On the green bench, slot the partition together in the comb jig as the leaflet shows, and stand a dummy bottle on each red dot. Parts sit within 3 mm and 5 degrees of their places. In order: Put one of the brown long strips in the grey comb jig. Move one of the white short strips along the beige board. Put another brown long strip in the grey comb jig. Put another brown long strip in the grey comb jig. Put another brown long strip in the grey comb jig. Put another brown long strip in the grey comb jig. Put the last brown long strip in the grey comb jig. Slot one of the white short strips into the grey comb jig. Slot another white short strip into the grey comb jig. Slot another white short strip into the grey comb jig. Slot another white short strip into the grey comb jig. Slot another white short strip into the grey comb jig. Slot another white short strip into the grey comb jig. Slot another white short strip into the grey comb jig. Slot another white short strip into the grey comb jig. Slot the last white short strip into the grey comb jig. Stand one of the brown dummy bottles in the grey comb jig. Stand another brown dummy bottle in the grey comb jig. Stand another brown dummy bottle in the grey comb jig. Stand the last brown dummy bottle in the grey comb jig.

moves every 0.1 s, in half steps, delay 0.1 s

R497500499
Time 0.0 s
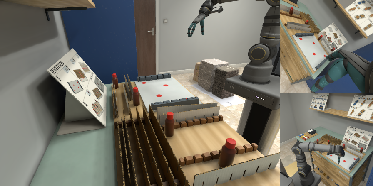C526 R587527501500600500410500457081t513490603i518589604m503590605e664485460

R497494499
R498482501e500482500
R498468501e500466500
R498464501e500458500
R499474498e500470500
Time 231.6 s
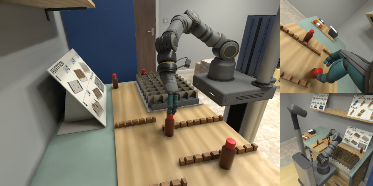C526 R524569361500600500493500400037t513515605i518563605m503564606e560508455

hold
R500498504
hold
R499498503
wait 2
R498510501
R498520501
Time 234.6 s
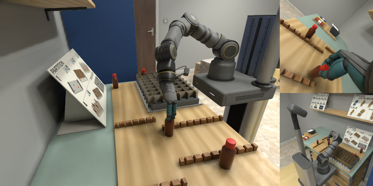C526 R524577361500600500493500400016t514524605i518553605m504553605e558510454

R500434518e510478522
R502420537501500502500e517468536
R503422567503500505500
R505438593506500508500
R505456613507500510500
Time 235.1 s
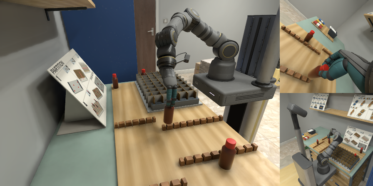C526 R524564366498600501493501400016t514525605i518553605m504553605e561504460

R505470622509500509500
R506478624509500509500
R507480625509500509500
R507480625507500510500
R505480626507500510500e565488580
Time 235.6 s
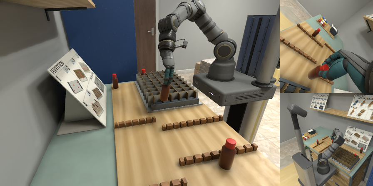C526 R525556393490599506492505400016t514525605i518553605m504553605e574494479

R504480624508500507500
R504482624508500507500
R505488622509500509500
R504498611509500509500
R504516578
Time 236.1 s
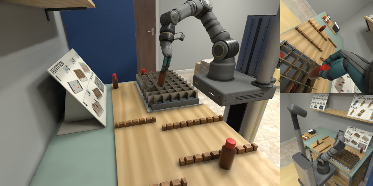C526 R527552421482598511492510401016t514525605i518553605m504553605e589493496

R501528544
R500526518
hold
hold
hold
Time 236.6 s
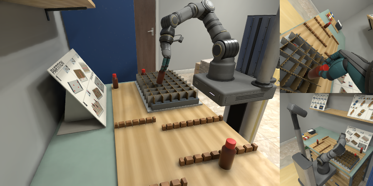C526 R527557431480597514491512401016t514525605i518553605m504553605e594495502

hold
hold
R499500498
hold
hold
R497500499
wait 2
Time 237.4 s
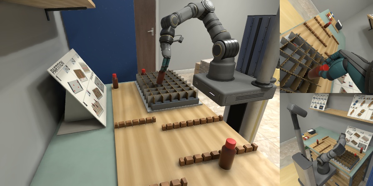C526 R527557431480597514491512401016t514525605i518553605m504553605e594495501

hold
R501502502
R499506503
R499508503501502497500
R499508503
R498510501
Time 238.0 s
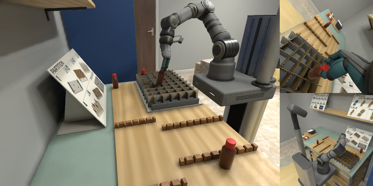C526 R527557431480597514491512401016t514525605i518553605m504553605e594495501

R496512502
R500510500
R504506498
R502506499499502498500
R495512503496502495500
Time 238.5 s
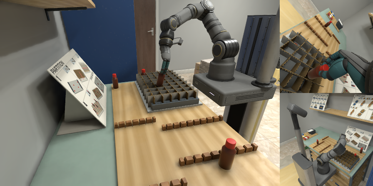C526 R527560431481597514491513401016t514525605i518553605m504553605e593495501

R486518509491500486500
R477524513486500480500
R475534517483500475500
R476544516483500473500
R484548512485500478500
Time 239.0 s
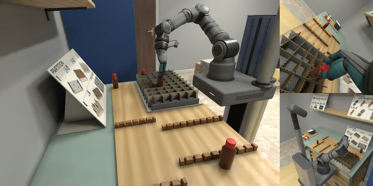C526 R525565433492599507491506401016t514525605i518553605m504553605e587501504

R490544507490500485500
R496534502
R500524500
hold
R498504501
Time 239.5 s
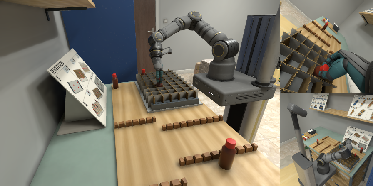C526 R523574434503600500492500400016t514525605i518553605m504553605e581508507

hold
hold
hold
R500500500t499502500i500499500m500500501
Rt500501500i500499500m500500501
Rt500499500i500501500m500500499
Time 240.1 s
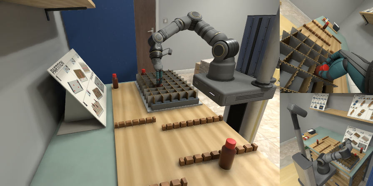C526 R523574434503600500492500400017t514524605i518553606m504553605e581509507

R500498500m500501499
R500492500t500499499i500502499m500502499
R500480500t500498500i500502500m500503500
R496450502t500495500i500506500m500505500
R490424507500502500500t500493500i500508500m500508501
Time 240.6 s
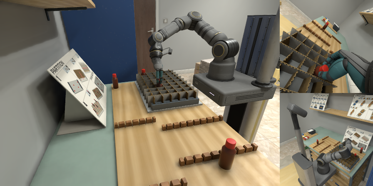C526 R523573434503600500492500400021t513522605i518555605m504556604e581508506

R472424516500514500500
R455446526500526500500
R438476536500538500500
R428496543500544500500
R422506546501546502500
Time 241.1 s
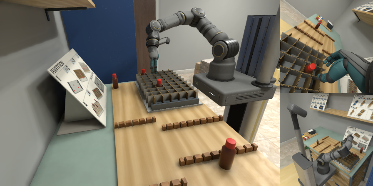C526 R516560438503600500478500402036t513515605i518563605m503563605e584504504

R420508547501546502500t499500500
R420508547501544502500
R420508547501546502500
R420508547502546504500
R420508545502546504500
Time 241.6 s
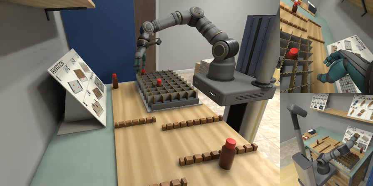C526 R498562449503600499445501416036t512515605i518563605m504563605e581503501

R420506545501546502500
R420506545501546502500e469510477
R422508546501546502500
R422508546502546504500
R422508546504546503500
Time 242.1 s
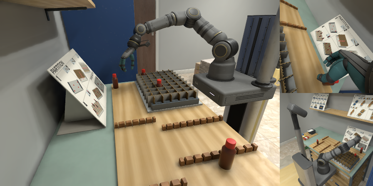C526 R480563459502600499419501441036t512515605i518563605m504563605e574504496

R420508545503546501500
R421510544503544501500
R427512542501542502500
R446518530502532504500
R465524519501520502500
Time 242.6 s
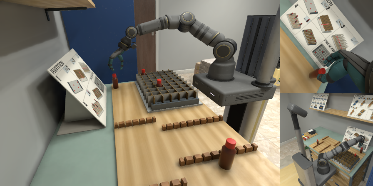C526 R463565470501600499404501472036t512515605i518563605m504563605e564510488

R484520508
hold
hold
hold
hold
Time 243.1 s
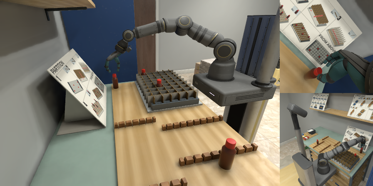C526 R458569472500600500402500481036t512515605i518563605m504563605e561513486

hold
hold
R503498501
hold
hold
R500500500
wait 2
R499510498
R499520498
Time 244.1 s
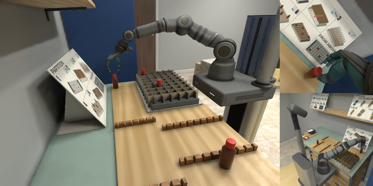C526 R459569472500600500402500480036t512515605i518563605m504563605e561513486

R499532498
R497534499
R499534498
R500528500
R500518500
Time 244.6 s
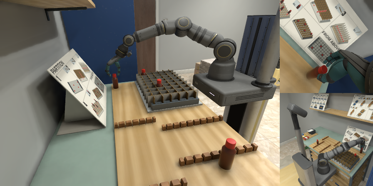C526 R458576472500600500402500480036t512515605i518563605m504563605e560515486

hold
hold
hold
Rt501507500i500494500m500494500
Rt502511500i500489500m500489500
hold
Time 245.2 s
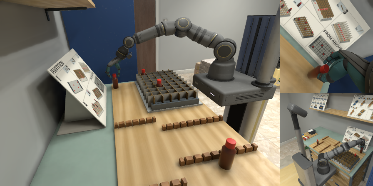C526 R458578472500600500402500480034t513516605i518562605m504562606e560515486

Rt501506500
Rt500504500i500496500
Rt500507499i499495499m500496499
Rt500509498i499493499m500495498
Rt500512497i499493498m500494498
Rt501514495i499492497m500494497
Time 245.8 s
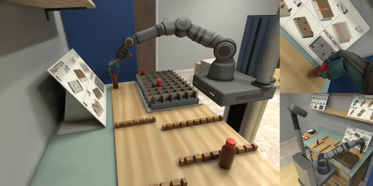C526 R458578472500600500402500480017t514523605i518553606m503553606e560515486

Rt501516494
hold
hold
hold
R500482500
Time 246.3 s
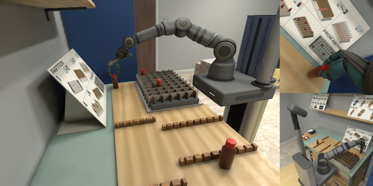C526 R458578472500600500402500480016t514525604i517553605m503553605e560515486

R503464501
R507436501
R516418501
R535416499497492499500
R557428499495482498500e549456532
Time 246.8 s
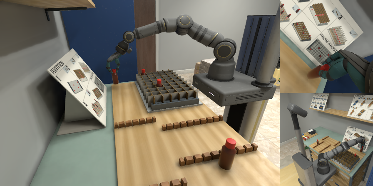C526 R459568472500600500402500481016t514525604i517554606m503553605e562511486

R582450501492472497500e564456551
R602468500491466495500e575460559
R615482498490464494500
R619490499488462493500
R619492499488462493500
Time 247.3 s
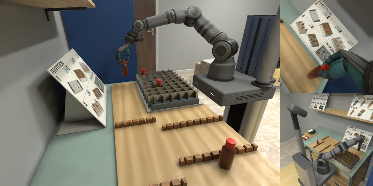C526 R478557472502600495408500462016t514525604i517554606m503553605e577501496

R619492499488462493500
R619492499489462492500
R619492499489462492500
R619492499490462489500e571506537
R616492498490462489500
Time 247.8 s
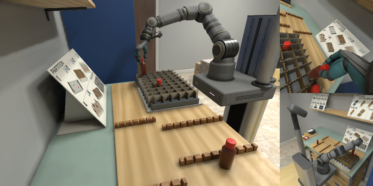C526 R505556471509599489423500437016t514525604i517554606m503553605e595498505

R615492498490462489500
R606494498491464491500
R579506498494474492500
R546516498496484495500
R520516499
